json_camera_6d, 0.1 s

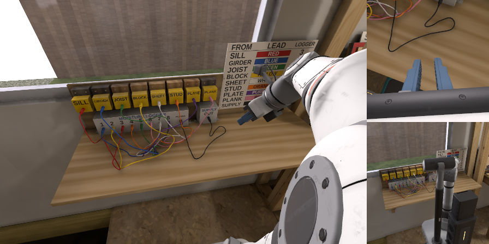R 202 -8 539, -29 42 86, 82 -35 45, 20. Base. Head -9 38. Camera 512, 0 -79 -61
{"arm": {"position": [0.202, -0.008, 0.539], "rotation": [-0.492, -0.835, 0.248, 0.822, -0.352, 0.447], "gripper": 0.020}, "base": [0.000, 0.000, 0.000], "head": [-0.152, 0.660]}

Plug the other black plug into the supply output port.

{"arm": {"position": [0.242, -0.029, 0.496], "rotation": [-0.561, -0.815, 0.148, 0.741, -0.414, 0.529], "gripper": 0.020}, "base": [0.000, 0.000, 0.000], "head": [-0.153, 0.660]}
